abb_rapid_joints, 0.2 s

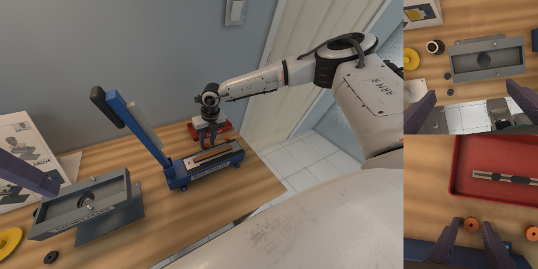R joints 102 38 -123 93 -82 62 51, 498 -217 27, 4 2 -100, 0 -100 -2, 42. L joints 117 61 -88 122 115 -104 65, 340 250 272, 0 0 -100, 0 -100 0, 128. Torso joints 330. Base. Head -24 47. Camera 143 -32 518, 62 -28 -73, -41 -91 0
T_ROB_R: MoveAbsJ [101.8,37.9,-123.3,93.4,-82.4,61.5,51.1], vmax, fine, tool0;
T_ROB_R: g_MoveTo 41.6;
T_ROB_L: MoveAbsJ [116.5,61.1,-87.9,122.3,114.9,-104.0,64.6], vmax, fine, tool0;
T_ROB_L: g_MoveTo 128.0;
Set_torso [329.7];
Set_base [0.0,0.0,0.0];
Set_head [-23.9,47.1];

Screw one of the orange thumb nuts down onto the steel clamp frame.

T_ROB_R: MoveAbsJ [101.2,37.8,-123.5,93.1,-82.7,61.0,51.2], vmax, fine, tool0;
T_ROB_R: g_MoveTo 1.6;
Set_base [0.0,0.1,0.0];
Set_head [-24.1,47.0];
